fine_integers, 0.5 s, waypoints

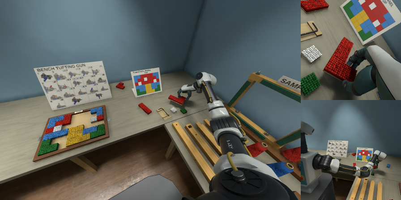R 528 -549 79, 1 0 -100, 86 50 1, 34, tips 15 22 124, 24 71 125, 6 70 125, -10 43 56, -22 42 51. Base. Head -26 38. Camera 123 -44 600, 64 -34 -69, -43 -90 4
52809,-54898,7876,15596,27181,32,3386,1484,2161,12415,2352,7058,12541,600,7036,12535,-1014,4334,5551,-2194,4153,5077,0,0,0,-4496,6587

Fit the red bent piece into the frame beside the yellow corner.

52846,-54863,7872,15595,27183,21,1930,1551,3769,12115,2340,6315,12420,631,6183,12316,-1028,4364,5527,-2159,4150,5080,-978,1352,2074,-4493,6584
